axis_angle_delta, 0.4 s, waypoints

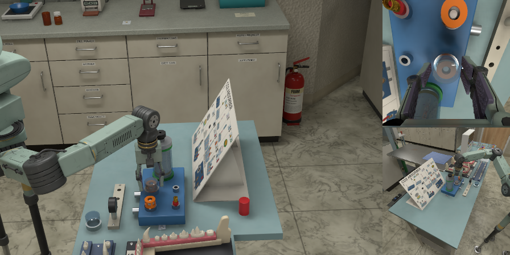R 632 212 81, 0 0 -100, -80 -60 0, 55. Base. Camera 1444 -910 1090, -43 75 -50, 87 49 -3

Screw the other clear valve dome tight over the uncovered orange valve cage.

position: -0.6 -0.8 4.5; rotation: 0.00 0.00 1.00 5.3
base: 0.0 0.0 0.0
